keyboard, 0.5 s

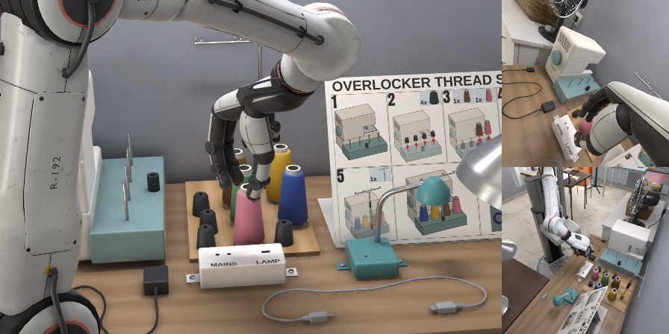R -20 565 1147, -4 100 3, -61 -5 79, 34, tips 22 38 176, 33 94 178, 9 94 178, -14 57 93, -30 56 85. Base. Camera 746, -1 43 90, 100 1 0

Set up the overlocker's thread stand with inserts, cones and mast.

> a49 f71 w80 i1 q16 x1 thumb 0 -1 2 index 0 3 1 middle 0 4 2 ring 0 1 1 little 0 0 3
